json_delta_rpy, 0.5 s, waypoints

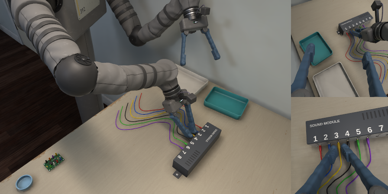R 611 -251 27, 52 -22 -83, -39 -92 0, 10. L 584 -39 210, 38 -56 -73, -85 -52 -5, 124. Camera 625 -815 718, -23 69 -69, 95 32 0

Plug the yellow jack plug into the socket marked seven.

{"right": {"position": {"x": 2.5, "y": -1.3, "z": -6.0}, "rotation": {"roll": 0.1, "pitch": 0.0, "yaw": 0.1}, "grip": 0.00}, "left": {"position": {"x": 0.1, "y": 0.1, "z": 0.0}}}
